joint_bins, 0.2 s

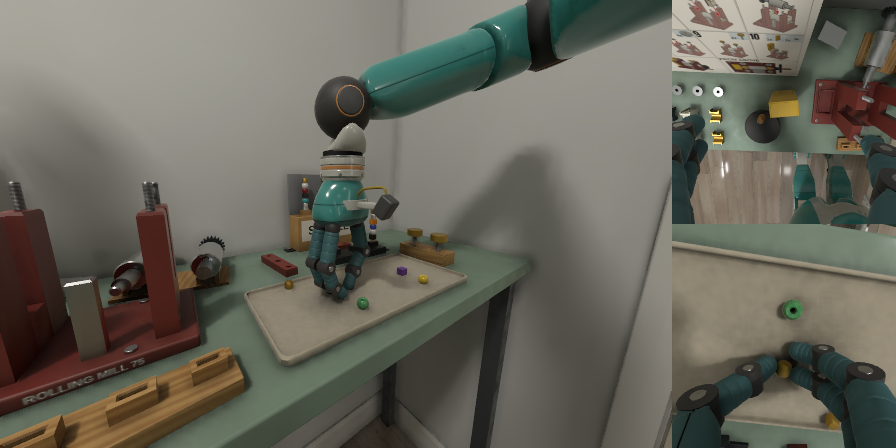R joints 123 83 -103 128 93 -68 -33, 417 -232 801, 0 0 -100, -19 98 0, 10, tips 0 -15 145, 12 13 147, -12 13 147. L joints 151 73 -97 89 -60 100 -43, 509 225 1079, 0 0 -100, 0 -100 0, 126, tips 0 75 145, 12 -74 147, -12 -74 147. Torso joints 366. Base. Head -34 10. Camera 169 -52 944, 81 -55 -18, -56 -83 0

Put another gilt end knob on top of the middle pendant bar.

128 128 128 128 128 128 128 0 128 131 128 128 125 128 128 125 128 128 128 128 128 128 128 128 255 128 128 128 128 128 128 128 128 128 128 128 128 128 128 128
